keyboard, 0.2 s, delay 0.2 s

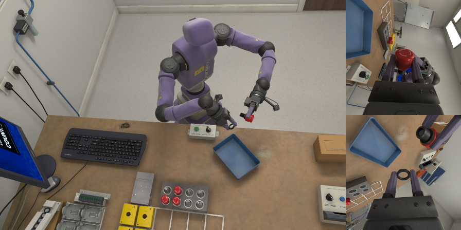R 89 1174 608, 57 79 -25, 82 -55 15, 29. L 172 1199 657, -47 12 -87, -4 -99 -12, 32. Camera 1421, -12 86 50, 99 14 0

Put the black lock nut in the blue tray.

R> d5 f18 s8 i9 e16 l2 x29 L> d11 f3 w21 k11 e2 l17 x32
